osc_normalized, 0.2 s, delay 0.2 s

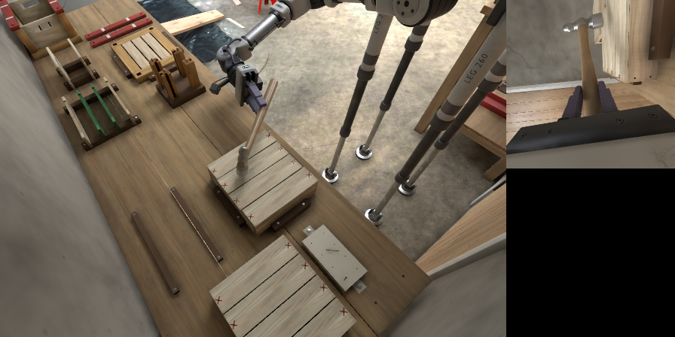R 621 -129 130, 19 98 -6, 14 -9 -99, 29. Base. Camera 932 329 686, -27 -47 -84, -81 59 -7

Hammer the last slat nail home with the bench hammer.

[-0.008, 0.009, -0.009, -0.176, -0.135, 0.043, 0.99, 0.000, 0.000, 0.000]
